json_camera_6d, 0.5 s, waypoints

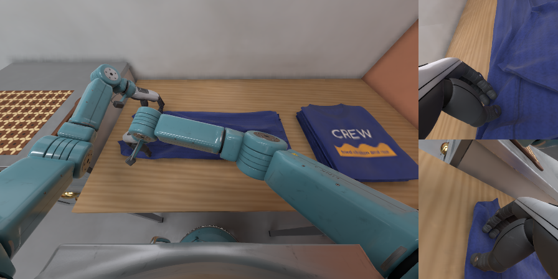R -251 45 527, 0 58 81, -87 -41 29, 40, tips 15 19 124, 21 74 126, 4 74 125. L -246 -124 646, 0 58 82, -87 41 -29, 11, tips 15 -34 123, 21 -60 125, 4 -61 125. Base. Head 0 55. Camera 1275, 0 -57 -82
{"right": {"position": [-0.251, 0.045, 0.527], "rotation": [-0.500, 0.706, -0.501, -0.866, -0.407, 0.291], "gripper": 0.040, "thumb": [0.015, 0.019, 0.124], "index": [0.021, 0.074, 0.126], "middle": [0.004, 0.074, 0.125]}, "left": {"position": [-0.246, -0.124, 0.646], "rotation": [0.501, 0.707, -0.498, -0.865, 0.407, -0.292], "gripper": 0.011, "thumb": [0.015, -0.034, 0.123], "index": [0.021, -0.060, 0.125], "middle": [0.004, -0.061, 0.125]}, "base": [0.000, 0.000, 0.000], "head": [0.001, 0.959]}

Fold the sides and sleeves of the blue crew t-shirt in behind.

{"right": {"position": [-0.250, 0.045, 0.529], "rotation": [-0.501, 0.706, -0.501, -0.866, -0.406, 0.292], "gripper": 0.039, "thumb": [0.016, 0.020, 0.124], "index": [0.022, 0.074, 0.125], "middle": [0.004, 0.074, 0.126]}, "left": {"position": [-0.247, -0.130, 0.653], "rotation": [0.502, 0.708, -0.497, -0.865, 0.408, -0.293], "gripper": 0.010, "thumb": [0.015, -0.034, 0.124], "index": [0.021, -0.060, 0.125], "middle": [0.004, -0.059, 0.124]}, "base": [0.000, 0.000, 0.000], "head": [0.001, 0.959]}
